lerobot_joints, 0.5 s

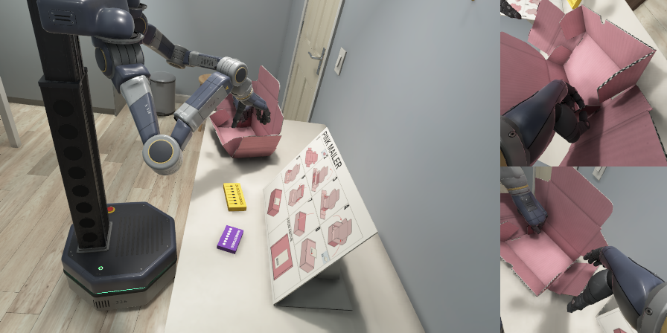R joints 60 56 -61 112 62 -85 13, 472 -195 180, -2 14 -99, 92 40 4, 96, tips 15 -9 124, 21 103 125, 4 103 125, -12 103 122, -28 102 103. L joints 37 58 -79 84 67 -64 -49, 533 84 34, 26 15 -96, -13 98 12, 0, tips 16 -36 105, 20 -51 106, 6 -45 62, -11 -43 56, -22 -41 51. Torso joints 553. Base. Camera 178 -1123 660, 28 78 -56, 96 -24 15
{"right_j1.pos": 59.9, "right_j2.pos": 56.5, "right_j3.pos": -61.4, "right_j4.pos": 111.6, "right_j5.pos": 62.3, "right_j6.pos": -85.2, "right_j7.pos": 12.9, "right_grip.pos": 100, "right_thumb_x.pos": 14.8, "right_thumb_y.pos": -9.3, "right_thumb_z.pos": 123.9, "right_index_x.pos": 21.2, "right_index_y.pos": 102.8, "right_index_z.pos": 124.9, "right_middle_x.pos": 4.3, "right_middle_y.pos": 102.6, "right_middle_z.pos": 125.2, "right_ring_x.pos": -12.2, "right_ring_y.pos": 102.8, "right_ring_z.pos": 121.9, "right_little_x.pos": -28.4, "right_little_y.pos": 102.0, "right_little_z.pos": 103.5, "left_j1.pos": 37.2, "left_j2.pos": 57.7, "left_j3.pos": -79.3, "left_j4.pos": 83.7, "left_j5.pos": 67.3, "left_j6.pos": -63.9, "left_j7.pos": -49.2, "left_grip.pos": 0, "left_thumb_x.pos": 16.1, "left_thumb_y.pos": -36.4, "left_thumb_z.pos": 104.9, "left_index_x.pos": 19.6, "left_index_y.pos": -51.0, "left_index_z.pos": 105.6, "left_middle_x.pos": 6.2, "left_middle_y.pos": -45.3, "left_middle_z.pos": 62.1, "left_ring_x.pos": -10.6, "left_ring_y.pos": -42.7, "left_ring_z.pos": 56.1, "left_little_x.pos": -21.9, "left_little_y.pos": -41.4, "left_little_z.pos": 50.8, "t1.pos": 553.0, "forward.pos": 0.0, "left.pos": 0.0, "turn_left.pos": 0.0}

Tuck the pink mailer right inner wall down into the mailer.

{"right_j1.pos": 61.6, "right_j2.pos": 55.7, "right_j3.pos": -61.1, "right_j4.pos": 112.1, "right_j5.pos": 60.7, "right_j6.pos": -86.0, "right_j7.pos": 15.2, "right_grip.pos": 100, "right_thumb_x.pos": 14.7, "right_thumb_y.pos": -9.4, "right_thumb_z.pos": 123.5, "right_index_x.pos": 21.3, "right_index_y.pos": 102.2, "right_index_z.pos": 125.1, "right_middle_x.pos": 4.4, "right_middle_y.pos": 102.6, "right_middle_z.pos": 125.2, "right_ring_x.pos": -12.2, "right_ring_y.pos": 103.0, "right_ring_z.pos": 121.8, "right_little_x.pos": -28.4, "right_little_y.pos": 102.1, "right_little_z.pos": 103.4, "left_j1.pos": 37.4, "left_j2.pos": 56.7, "left_j3.pos": -80.3, "left_j4.pos": 82.9, "left_j5.pos": 66.8, "left_j6.pos": -63.5, "left_j7.pos": -49.9, "left_grip.pos": 0, "left_thumb_x.pos": 20.7, "left_thumb_y.pos": -59.2, "left_thumb_z.pos": 90.3, "left_index_x.pos": 23.6, "left_index_y.pos": -31.8, "left_index_z.pos": 92.9, "left_middle_x.pos": 6.2, "left_middle_y.pos": -44.3, "left_middle_z.pos": 63.1, "left_ring_x.pos": -9.9, "left_ring_y.pos": -42.2, "left_ring_z.pos": 55.9, "left_little_x.pos": -21.1, "left_little_y.pos": -40.6, "left_little_z.pos": 51.5, "t1.pos": 552.2, "forward.pos": 0.0, "left.pos": -0.1, "turn_left.pos": 0.0}
